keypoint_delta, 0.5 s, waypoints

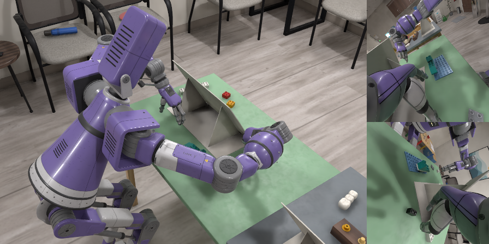R 280 1109 1148, 20 87 46, -91 0 41, 20, tips 15 22 124, 15 71 125, 6 43 74, -10 40 66. L -62 1081 1306, 0 100 0, -75 0 66, 96, tips 15 12 123, 24 -105 124, 7 -106 125, -10 -40 66. Base. Camera 1913, 0 65 76, 100 1 0

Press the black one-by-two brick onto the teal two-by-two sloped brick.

R499539489471476554474476531t501500500i500500500m500500500r500500500 Lt500500500i500500500m500501500r500500500 B500500500
